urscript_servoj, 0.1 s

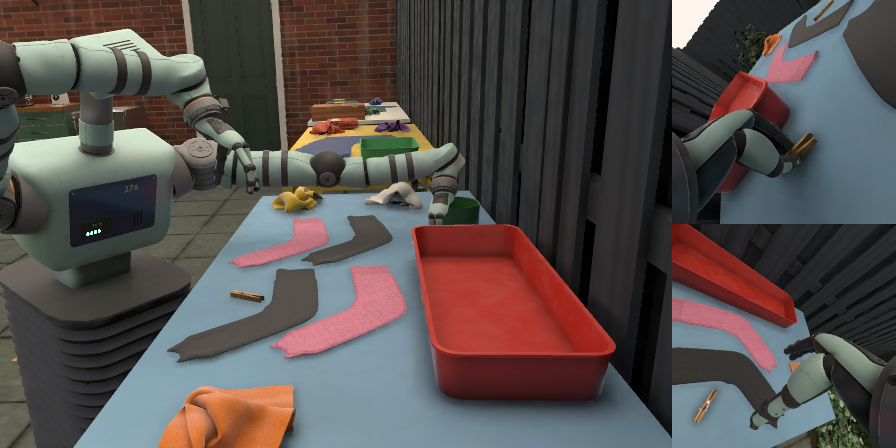R joints 149 39 -88 101 -116 100 -117, 481 65 233, 0 0 -100, 100 0 0, 81, tips 13 -10 103, 18 89 104, 3 90 105. L joints 78 61 10 18 112 -130 -48, 602 534 19, 3 -6 -100, -44 89 -7, 8, tips 13 -28 104, 17 -47 105, 3 -49 105. Torso joints 107. Base. Camera 1221 -502 425, -64 71 -29, 75 66 -4
servoj([2.6041, 0.6733, -1.5392, 1.7600, -2.0302, 1.7372, -2.0381]) # right
rq_move(0) # right
set_thumb([0.013, -0.010, 0.103]) # right
set_index([0.018, 0.089, 0.104]) # right
set_middle([0.003, 0.090, 0.105]) # right
servoj([1.3534, 1.0733, 0.1777, 0.3179, 1.9540, -2.2652, -0.8436]) # left
rq_move(231) # left
set_thumb([0.013, -0.028, 0.104]) # left
set_index([0.017, -0.047, 0.105]) # left
set_middle([0.003, -0.049, 0.105]) # left
set_torso([0.107])
set_base([0.000, 0.000, 0.0000])

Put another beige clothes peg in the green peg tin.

servoj([1.2708, 1.0869, 0.2303, 0.4884, 2.0482, -2.3274, -0.6665]) # left
rq_move(255) # left
set_thumb([0.015, -0.041, 0.100]) # left
set_index([0.017, -0.039, 0.102]) # left
set_middle([0.004, -0.046, 0.104]) # left
set_base([0.000, 0.000, -0.0003])
